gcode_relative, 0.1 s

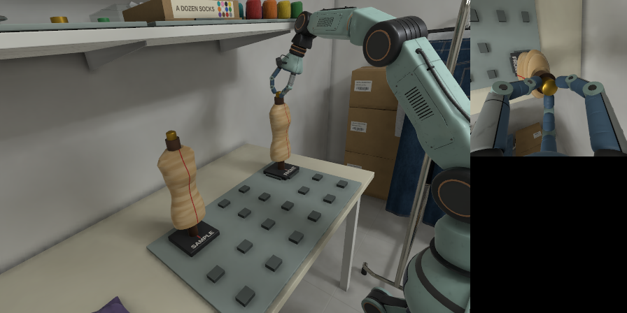R 598 -121 375, 35 24 -91, 86 -46 21, 24, tips 0 -20 146, 18 10 145, -16 10 145. Base. Camera -63 650 569, 72 -55 -41, -64 -76 -10

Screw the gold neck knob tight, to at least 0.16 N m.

G91 G1 X0.0 Y0.0 Z0.0 A0.0 B0.0 C0.0 S9.3
